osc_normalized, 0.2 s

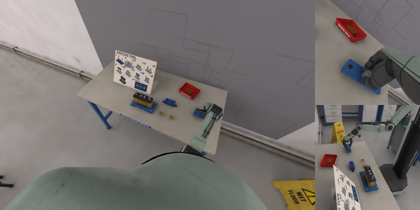R 747 -29 846, 0 0 -100, 100 8 0, 15, tips 19 37 148, 31 71 150, 8 72 149, -13 49 75. Base. Camera 94 36 1713, 51 29 -81, 49 -87 0

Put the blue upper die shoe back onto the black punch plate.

[0.000, 0.000, 0.000, 0.000, 0.000, 0.000, 0.99, 0.000, 0.000, 0.000, 0.000, 0.000, 0.000, 0.000, 0.000, 0.000, 0.000, 0.000, -0.008, 0.000, 0.000, 0.000]
